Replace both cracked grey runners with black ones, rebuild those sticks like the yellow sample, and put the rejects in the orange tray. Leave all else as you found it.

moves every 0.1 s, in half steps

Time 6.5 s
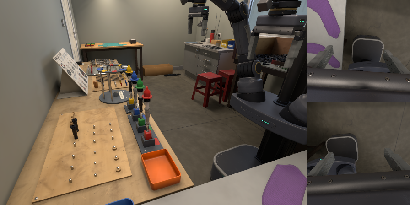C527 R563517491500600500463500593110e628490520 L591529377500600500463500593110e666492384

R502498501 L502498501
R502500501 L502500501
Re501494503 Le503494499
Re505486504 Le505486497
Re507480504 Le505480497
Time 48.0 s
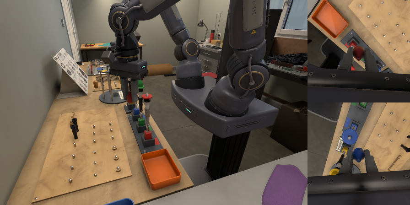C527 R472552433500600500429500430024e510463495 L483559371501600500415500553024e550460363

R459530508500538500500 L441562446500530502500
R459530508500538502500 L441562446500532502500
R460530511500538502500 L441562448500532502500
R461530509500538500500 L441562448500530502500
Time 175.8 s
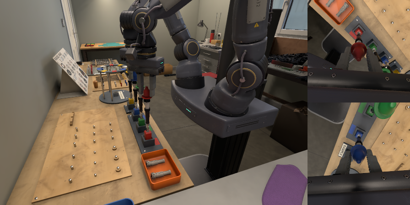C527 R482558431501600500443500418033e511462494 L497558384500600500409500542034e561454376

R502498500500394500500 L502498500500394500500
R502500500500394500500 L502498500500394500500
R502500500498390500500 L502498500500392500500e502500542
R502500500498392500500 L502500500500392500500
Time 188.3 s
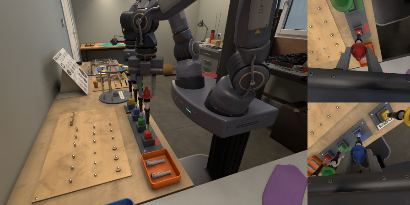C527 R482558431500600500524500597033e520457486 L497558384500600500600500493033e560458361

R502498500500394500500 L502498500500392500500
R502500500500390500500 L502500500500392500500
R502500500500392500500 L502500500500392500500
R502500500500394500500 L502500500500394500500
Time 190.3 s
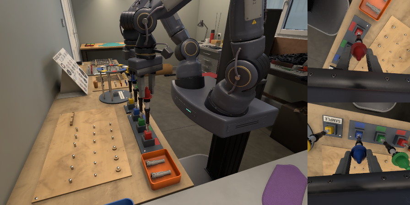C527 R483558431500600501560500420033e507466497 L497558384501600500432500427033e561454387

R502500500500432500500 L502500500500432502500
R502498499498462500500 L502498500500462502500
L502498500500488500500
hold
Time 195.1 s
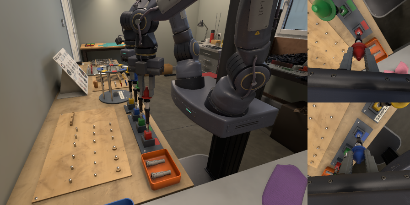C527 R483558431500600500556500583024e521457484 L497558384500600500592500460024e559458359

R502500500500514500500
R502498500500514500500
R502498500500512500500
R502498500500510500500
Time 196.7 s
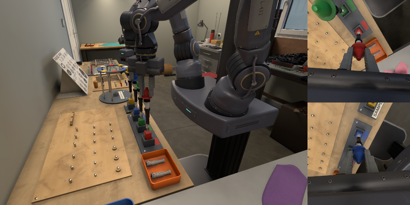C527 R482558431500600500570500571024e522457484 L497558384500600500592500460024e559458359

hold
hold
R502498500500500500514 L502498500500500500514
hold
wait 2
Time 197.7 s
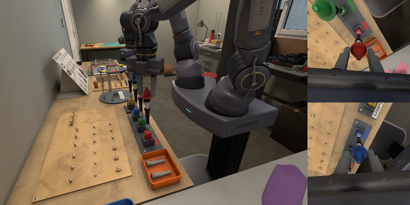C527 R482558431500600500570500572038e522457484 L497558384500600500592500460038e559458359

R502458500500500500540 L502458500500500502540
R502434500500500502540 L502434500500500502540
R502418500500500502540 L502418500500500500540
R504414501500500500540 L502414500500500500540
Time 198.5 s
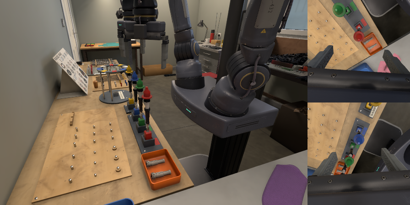C527 R483532431500600500570500572104e529455492 L497532384500600500592500460110e570456358

hold
hold
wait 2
R501498502
R501500502
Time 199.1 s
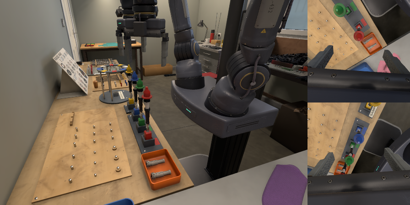C527 R483531431500600500570500572110e529455492 L497531384500600500592500460110e570456358

hold
hold
hold
hold
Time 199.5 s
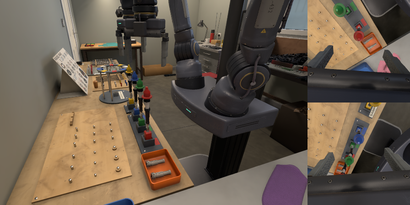C527 R482531431500600500570500572110e529455492 L497531384500600500592500460110e570456358

R502498500
hold
hold
hold
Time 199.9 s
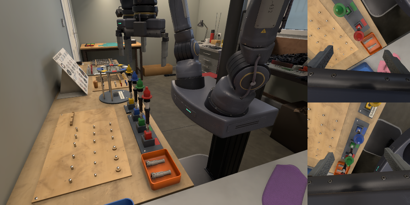C527 R482531431500600500570500572110e529455492 L497531384500600500592500460110e570456358

done
